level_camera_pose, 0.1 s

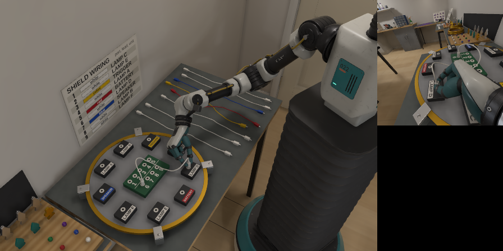R -5 1056 818, 42 68 -60, -78 -7 -62, 0, tips 17 37 124, 17 57 126, 7 45 63, -10 43 55, -22 42 51. Base. Camera 1142, 0 72 69, 100 0 0
R499764455542568440422493438000t500500500i500500500m500500500r500500500l500500500 B500500500

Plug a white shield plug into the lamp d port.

R499766455542568440422493438000t500525489i503473487
